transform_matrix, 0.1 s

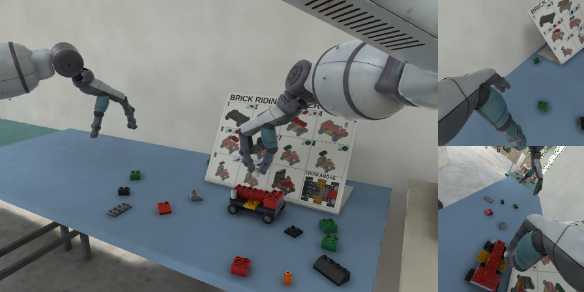R 609 -93 120, 0 0 -100, -4 100 0, 2, tips 21 41 153, 24 71 155, 9 55 78. L 559 403 164, -1 1 -100, -99 10 1, 119, tips 21 14 152, 30 -130 154, 6 -130 154. Base. Camera -119 -468 447, 79 53 -31, 56 -83 -1
right matrix: -0.999 -0.036 -0.003 0.609 -0.036 0.999 -0.001 -0.093 0.003 -0.001 -1.000 0.120; gripper: 0.002; thumb: 0.021 0.041 0.153; index: 0.024 0.071 0.155; middle: 0.009 0.055 0.078
left matrix: -0.103 -0.995 -0.007 0.559 -0.995 0.103 0.011 0.403 -0.010 0.008 -1.000 0.164; gripper: 0.119; thumb: 0.021 0.014 0.152; index: 0.030 -0.130 0.154; middle: 0.006 -0.130 0.154
base: 0.000 0.000 0.000

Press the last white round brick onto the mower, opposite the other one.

right matrix: -0.997 -0.080 0.003 0.613 -0.080 0.997 0.005 -0.053 -0.003 0.005 -1.000 0.107; gripper: 0.000; thumb: 0.024 0.057 0.148; index: 0.026 0.057 0.149
left matrix: -0.103 -0.995 -0.006 0.558 -0.995 0.103 0.009 0.403 -0.008 0.007 -1.000 0.164; thumb: 0.021 0.013 0.152
